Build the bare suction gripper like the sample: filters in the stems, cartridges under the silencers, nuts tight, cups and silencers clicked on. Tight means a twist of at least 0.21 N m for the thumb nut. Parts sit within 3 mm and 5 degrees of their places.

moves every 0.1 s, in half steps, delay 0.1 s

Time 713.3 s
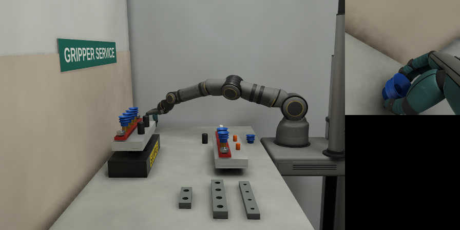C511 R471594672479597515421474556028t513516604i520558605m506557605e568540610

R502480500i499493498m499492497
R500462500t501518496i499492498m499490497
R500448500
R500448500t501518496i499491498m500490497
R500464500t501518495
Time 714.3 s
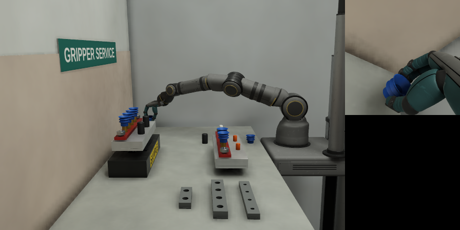C511 R471584672479597515421474556022t513519604i519555605m505554605e569536610

B493501500
B481502500
B467503500
B454505500
B445506500
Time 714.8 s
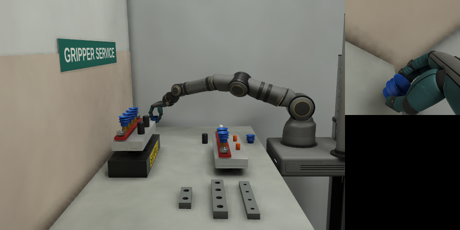C511 R484584670479597515421475556022t513520604i519555605m505554604e581536607

B439506500
B437506499
B438506499
B443506500
B451505500
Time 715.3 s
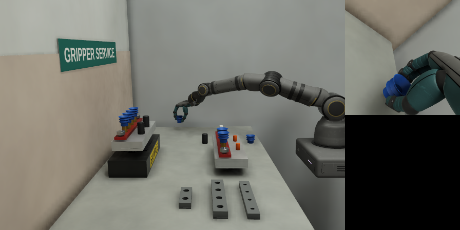C511 R516584663479597515422474556022t513520604i519555605m505554604e613536601

B463504500
B476503500
B489501500
hold
hold
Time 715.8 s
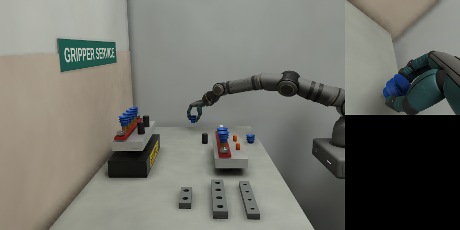C511 R527584661479597515422474556022t513520604i519555605m505554604e624536599

hold
hold
hold
Rt500519494i500493498m500492497
hold
hold
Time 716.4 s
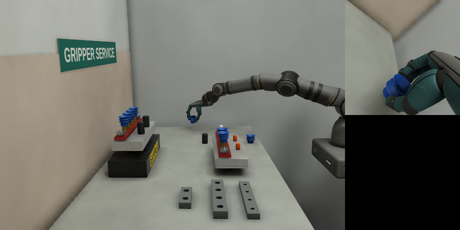C511 R527584661479597515422474556022t513520604i520555605m506554605e624536599

R502488490500496500500
R505476478500490498500
R508466456498486498500
R512466438498486496500
R515464414498486498500
